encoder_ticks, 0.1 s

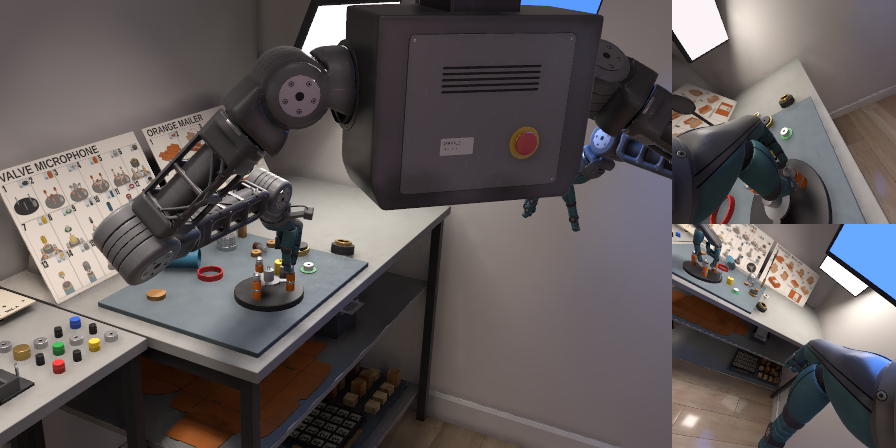R joints -50 46 37 127 74 -56 -30, 330 -418 168, 0 0 -100, 86 50 1, 96, tips 15 -12 123, 21 106 124, 4 106 125, -13 107 122. L joints 3 47 -38 122 24 -56 23, 404 156 88, 0 -1 -100, -87 50 0, 14, tips 15 -27 125, 15 -66 125, 7 -45 69, -10 -40 62. Torso joints 503. Base. Camera -975 498 738, 89 -28 -37, -29 -96 3
1476,2576,2465,3491,2886,1411,1711,96,15,-12,123,21,106,124,4,106,125,-13,107,122,2077,2585,1613,3442,2319,1415,2310,14,15,-27,125,15,-66,125,7,-45,69,-10,-40,62,503,0,0,2048

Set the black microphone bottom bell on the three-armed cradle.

1476,2576,2465,3491,2886,1411,1711,96,15,-12,123,21,106,124,4,106,125,-13,107,122,2079,2587,1615,3448,2323,1409,2311,14,15,-26,125,15,-66,125,6,-45,71,-10,-40,65,503,0,0,2048
